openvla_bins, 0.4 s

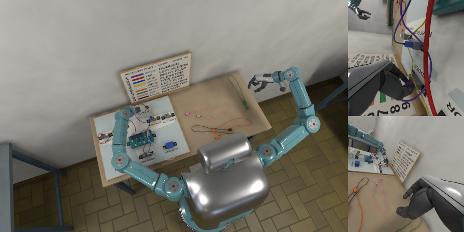R 468 -162 1301, -26 53 80, -85 -52 6, 15, tips 15 25 125, 15 68 126, 7 43 74. L -233 -59 1475, -19 -22 96, -95 29 -12, 1, tips 14 -38 123, 15 -62 126, 7 -45 63. Base. Camera 1356, -2 -43 -90

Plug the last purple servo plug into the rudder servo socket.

128 128 128 128 128 128 40 128 128 128 128 128 128 128 128 128 128 126 126 97 137 122 36 128 133 129 128 123 128 128 129 135 128 128 128
